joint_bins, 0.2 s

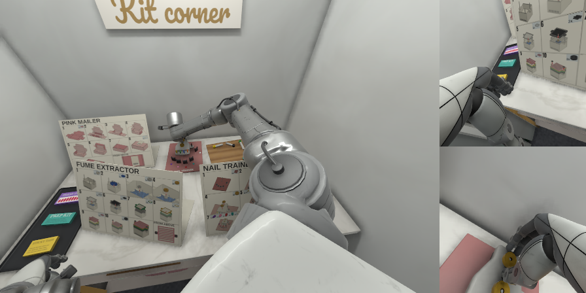R joints 63 61 -88 76 48 -60 99, 749 -513 66, -1 -1 -100, 65 -76 0, 31, tips 15 27 134, 26 75 136, 7 74 135, -11 44 71. L joints 13 9 -34 138 -9 -114 34, 468 134 133, 0 0 -100, -100 0 0, 104, tips 9 10 133, 25 -112 135, 6 -113 135, -11 -113 131. Torso joints 793. Base. Head -53 41. Camera 106 -69 660, 45 -60 -66, -80 -61 0

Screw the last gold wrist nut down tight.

127 142 120 132 136 186 61 78 128 128 128 128 128 128 128 128 128 128 128 128 128 128 128 128 128 128 128 255 128 128 128 128 128 128 128 128 128 128 128 128 128 128 128 128 128 128
